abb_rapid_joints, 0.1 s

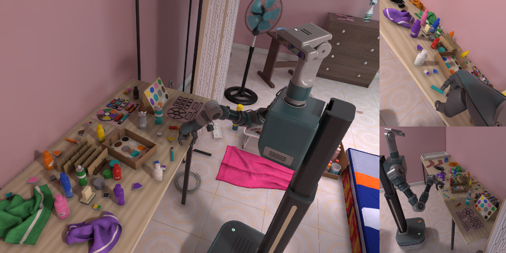R joints 28 25 -46 124 26 -86 27, 445 18 117, -1 1 -100, 85 53 0, 17, tips 15 25 124, 15 69 125, 6 44 75, -10 40 66, -21 39 60. Torso joints 698. Base. Camera -4 895 988, 36 -71 -61, -86 -51 9
MoveAbsJ [28.0,25.4,-45.7,123.5,25.9,-86.4,26.7], vmax, fine, tool0;
g_MoveTo 16.7;
Set_thumb [15.2,24.8,124.1];
Set_index [14.9,69.4,125.0];
Set_middle [6.4,43.6,74.6];
Set_ring [-9.8,40.0,66.0];
Set_little [-20.8,39.2,59.8];
Set_torso [698.3];
Set_base [0.0,0.0,0.0];

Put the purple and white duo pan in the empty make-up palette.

MoveAbsJ [27.9,25.5,-45.6,123.8,25.8,-86.4,26.8], vmax, fine, tool0;
g_MoveTo 17.0;
Set_thumb [15.3,24.5,124.2];
Set_index [14.7,69.2,125.0];
Set_middle [7.0,43.6,74.2];
Set_ring [-9.9,40.0,65.6];
Set_little [-20.4,39.2,59.8];
Set_base [38.0,20.1,5.2];
